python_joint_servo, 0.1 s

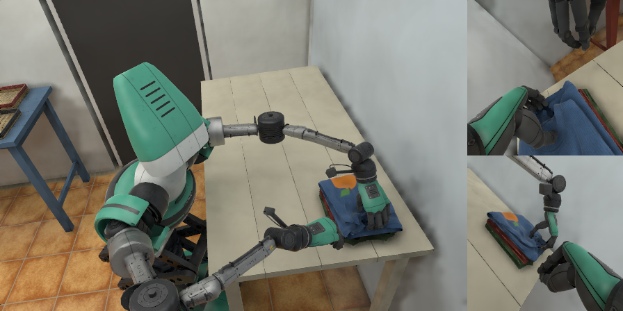R joints 127 47 -111 109 68 -26 38, 609 -30 900, 27 25 -93, 69 63 37, 0, tips 13 41 123, 22 49 125, 4 50 125, -12 50 122, -27 53 109. L joints 107 22 -81 52 96 -69 -34, 714 104 866, 1 15 -99, -51 85 12, 53, tips 15 -13 124, 21 -81 125, 4 -81 125, -13 -82 121, -28 -84 109. Torso joints 128. Base. Camera 606 -648 1751, -29 71 -65, 95 29 -11
right.servo_j([2.209, 0.826, -1.936, 1.906, 1.190, -0.452, 0.671])
right.gripper.move(0.000)
right.move_thumb(0.013, 0.041, 0.123)
right.move_index(0.022, 0.049, 0.125)
right.move_middle(0.004, 0.050, 0.125)
right.move_ring(-0.012, 0.050, 0.122)
right.move_little(-0.027, 0.053, 0.109)
left.servo_j([1.866, 0.386, -1.417, 0.899, 1.683, -1.208, -0.587])
left.gripper.move(0.053)
left.move_thumb(0.015, -0.013, 0.124)
left.move_index(0.021, -0.081, 0.125)
left.move_middle(0.004, -0.081, 0.125)
left.move_ring(-0.013, -0.082, 0.121)
left.move_little(-0.028, -0.084, 0.109)
torso.move(0.128)
base.move(0.000, 0.000, 0.000)

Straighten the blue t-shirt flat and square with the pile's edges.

right.move_thumb(0.013, 0.044, 0.122)
right.move_index(0.023, 0.051, 0.125)
right.move_ring(-0.012, 0.051, 0.122)
left.servo_j([1.865, 0.373, -1.415, 0.884, 1.683, -1.206, -0.590])
left.move_thumb(0.015, -0.012, 0.125)
left.move_index(0.021, -0.080, 0.125)
left.move_middle(0.004, -0.080, 0.125)
